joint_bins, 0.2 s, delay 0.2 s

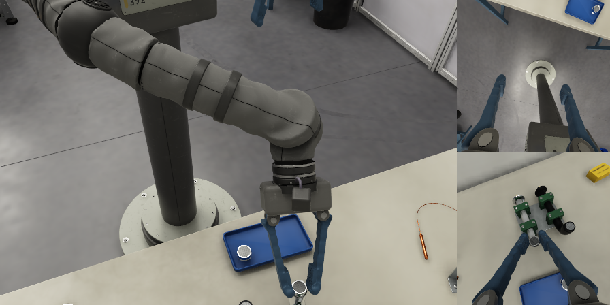R joints 95 -2 -115 49 -131 75 60, 795 -37 104, 60 -22 -77, -33 -94 1, 22. L joints 103 45 -68 122 -121 144 -154, 374 182 311, 0 0 -100, 0 -100 0, 124. Camera 1003 -263 698, -62 31 -72, 45 89 0

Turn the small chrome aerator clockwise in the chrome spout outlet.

128 127 128 126 128 129 128 69 128 128 128 128 128 128 128 255
